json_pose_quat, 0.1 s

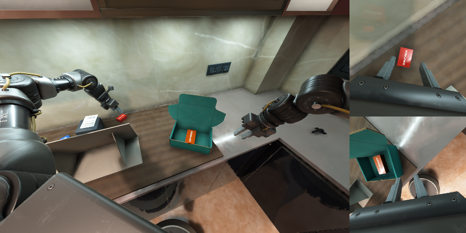R 561 -120 191, 12 35 -93, 11 -93 -34, 30. L 560 631 107, 34 -4 -94, -9 -100 1, 61. Base. Head 22 42. Camera 129 32 614, 69 28 -67, 37 -93 0
{"right": {"position": [0.561, -0.120, 0.191], "rotation": [0.178, -0.981, -0.043, -0.068], "gripper": 0.030}, "left": {"position": [0.560, 0.631, 0.107], "rotation": [0.012, 0.984, -0.041, 0.175], "gripper": 0.061}, "base": [0.000, 0.000, 0.000], "head": [0.384, 0.732]}

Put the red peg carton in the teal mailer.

{"right": {"position": [0.560, -0.120, 0.191]}, "left": {"position": [0.560, 0.631, 0.098], "rotation": [0.008, 0.984, -0.042, 0.174]}}
